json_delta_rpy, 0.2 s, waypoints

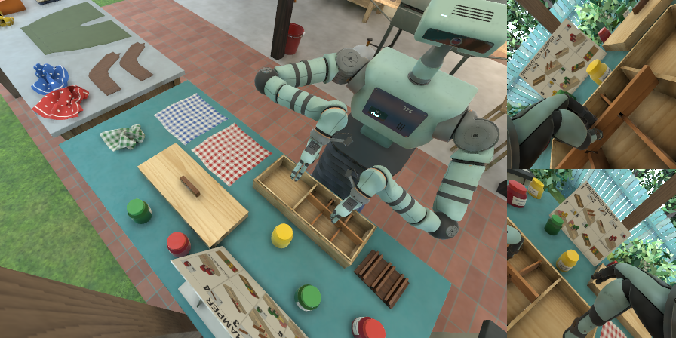R 456 -104 980, 0 0 -100, 100 0 0, 81, tips 13 -10 103, 18 89 104, 3 90 105. L 458 71 855, 6 -1 -100, -100 7 -6, 0, tips 12 -31 103, 18 -43 105, 5 -43 105. Base. Camera 934 40 1646, -44 -33 -83, -68 73 7

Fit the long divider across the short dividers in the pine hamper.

{"right": {"position": {"x": 0.0, "y": -0.3, "z": -0.1}}, "left": {"position": {"x": 0.0, "y": 0.0, "z": -10.0}, "rotation": {"roll": 0.0, "pitch": 0.1, "yaw": 0.4}, "thumb": {"thumb_x": 3.3, "thumb_y": -32.0, "thumb_z": -18.0}, "index": {"index_x": -1.6, "index_y": 22.2, "index_z": -13.2}, "middle": {"middle_x": 0.0, "middle_y": 13.0, "middle_z": -7.9}}, "base": {"forward": -0.1, "left": 0.3, "turn_left": 0.0}}
